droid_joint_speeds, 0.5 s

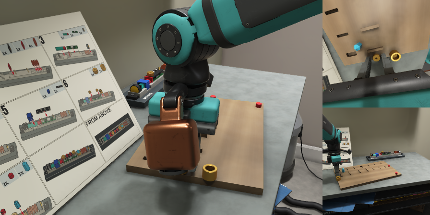R joints 1 -11 128 0 63 -115, 504 -9 36, 0 0 -100, -92 -40 0, 30. Camera 218 395 358, 58 -71 -40, -77 -64 1

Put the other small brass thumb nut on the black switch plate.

[0.00, -0.01, 0.01, 0.00, -0.02, 0.00, 0.86]
